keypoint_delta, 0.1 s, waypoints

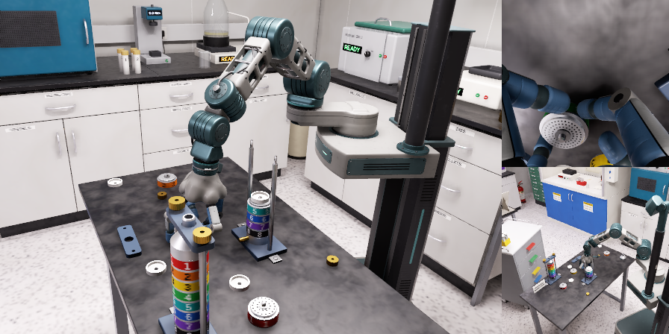R -105 562 845, -9 99 -6, 50 0 -87, 47, tips 0 -33 128, 0 0 150, 0 33 127, -72 0 158. Base. Camera 573, 2 42 91, 100 -4 0

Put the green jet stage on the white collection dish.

R500501500t500500500i496500498m500500500r510500501
